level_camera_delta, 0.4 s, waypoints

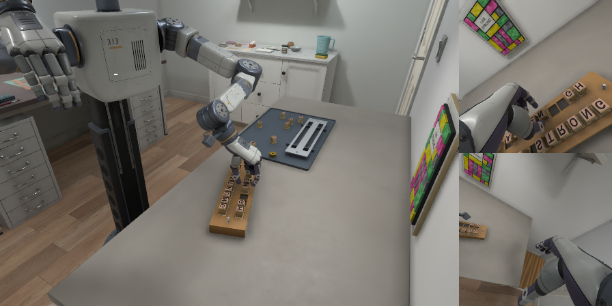R -311 173 511, 0 100 0, 73 0 -69, 96, tips 15 -12 123, 21 106 124, 4 106 125, -13 107 122, -28 104 102. L 53 508 704, 0 100 0, -97 0 25, 17, tips 16 -25 124, 15 -69 125, 6 -45 71, -10 -40 64, -21 -39 58. Base. Camera 1434, 0 50 86, 100 -1 0

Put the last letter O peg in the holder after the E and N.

R500500500 L531462560500482500499t500500500i500501500m500501502r500500501l500500501 B500500500
